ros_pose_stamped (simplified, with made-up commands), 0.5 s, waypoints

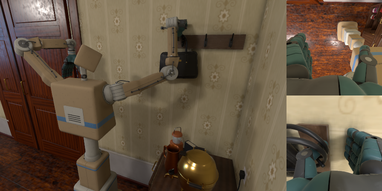R 607 -499 1858, 99 -4 -15, 15 -2 99, 57, tips 0 -34 183, 43 49 188, 14 49 188, -14 49 188, -43 49 188. L 277 338 1502, 0 0 -100, 0 -100 0, 156, tips 0 97 180, 43 -93 183, 14 -93 183, -14 -93 183, -43 -93 183. Camera -780 -718 1791, 88 34 -33, 36 -93 0
right_pose: {position: {x: 0.6070, y: -0.4987, z: 1.8579}, orientation: {x: 0.550, y: 0.524, z: 0.453, w: 0.467}}
right_gripper: {position: 0.0571}
right_thumb: {thumb_x: 0.0000, thumb_y: -0.0343, thumb_z: 0.1827}
right_index: {index_x: 0.0427, index_y: 0.0487, index_z: 0.1878}
right_middle: {middle_x: 0.0142, middle_y: 0.0487, middle_z: 0.1878}
right_ring: {ring_x: -0.0142, ring_y: 0.0487, ring_z: 0.1878}
right_little: {little_x: -0.0427, little_y: 0.0486, little_z: 0.1878}
left_pose: {position: {x: 0.2773, y: 0.3382, z: 1.5023}, orientation: {x: -1.000, y: 0.000, z: 0.000, w: 0.000}}
left_gripper: {position: 0.1564}
left_thumb: {thumb_x: 0.0000, thumb_y: 0.0966, thumb_z: 0.1802}
left_index: {index_x: 0.0427, index_y: -0.0934, index_z: 0.1834}
left_middle: {middle_x: 0.0142, middle_y: -0.0934, middle_z: 0.1834}
left_ring: {ring_x: -0.0142, ring_y: -0.0934, ring_z: 0.1834}
left_little: {little_x: -0.0427, little_y: -0.0934, little_z: 0.1834}

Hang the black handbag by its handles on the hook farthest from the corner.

right_pose: {position: {x: 0.6138, y: -0.4998, z: 1.8357}, orientation: {x: 0.555, y: 0.527, z: 0.447, w: 0.462}}
right_gripper: {position: 0.1295}
right_thumb: {thumb_x: 0.0000, thumb_y: -0.0797, thumb_z: 0.1796}
right_index: {index_x: 0.0427, index_y: 0.0745, index_z: 0.1836}
right_middle: {middle_x: 0.0142, middle_y: 0.0740, middle_z: 0.1834}
right_ring: {ring_x: -0.0142, ring_y: 0.0740, ring_z: 0.1834}
right_little: {little_x: -0.0427, little_y: 0.0736, little_z: 0.1835}
left_pose: {position: {x: 0.2803, y: 0.3372, z: 1.5022}, orientation: {x: -1.000, y: 0.000, z: 0.000, w: 0.001}}
